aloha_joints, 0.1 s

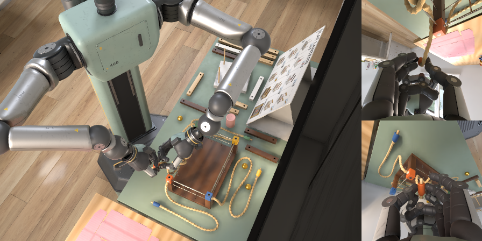R joints 111 52 -116 125 -48 7 -2, 472 -115 181, 12 44 -89, -97 26 0, 11, tips 0 -16 145, 23 24 147, 0 13 147, -23 -21 97. L joints 83 31 -90 100 -45 22 -29, 481 -90 196, -19 -74 -64, 97 -25 0, 14, tips 0 16 145, 23 -20 147, 0 -16 147, -23 22 98. Torso joints 720. Base. Camera 1058 -305 1442, -46 25 -85, 55 83 -6
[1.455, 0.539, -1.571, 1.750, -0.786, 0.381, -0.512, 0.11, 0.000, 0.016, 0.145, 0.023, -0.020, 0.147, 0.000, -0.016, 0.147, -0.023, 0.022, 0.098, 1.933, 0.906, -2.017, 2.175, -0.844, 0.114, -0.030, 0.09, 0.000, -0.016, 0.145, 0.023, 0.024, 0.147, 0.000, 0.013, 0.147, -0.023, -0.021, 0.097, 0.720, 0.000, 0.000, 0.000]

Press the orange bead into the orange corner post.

[1.455, 0.539, -1.571, 1.749, -0.786, 0.382, -0.512, 0.00, 0.000, 0.010, 0.145, 0.023, -0.020, 0.147, 0.000, -0.004, 0.145, -0.023, 0.022, 0.098, 1.932, 0.906, -2.017, 2.174, -0.843, 0.115, -0.031, 0.00, 0.000, -0.008, 0.142, 0.023, 0.025, 0.147, 0.000, 0.003, 0.143, -0.023, -0.021, 0.098, 0.720, 0.000, 0.000, 0.000]
